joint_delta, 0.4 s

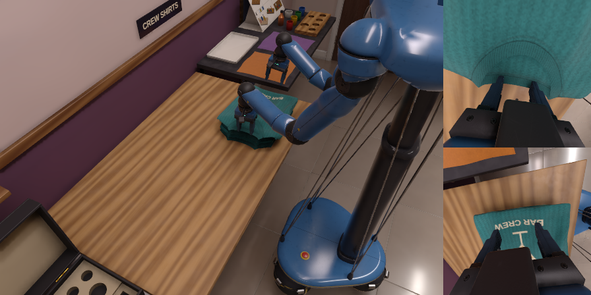R joints 17 11 109 2 -113 75, 488 -332 169, 12 0 -99, -99 2 -12, 70. L joints -28 22 77 0 -98 -61, 508 -16 73, 0 0 -100, -100 -1 0, 54. Torso joints 748. Base. Camera 36 1091 1144, 34 -62 -70, -89 -45 -3

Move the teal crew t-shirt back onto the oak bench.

R470474540504507530500 L501501486500512499500 B500500500
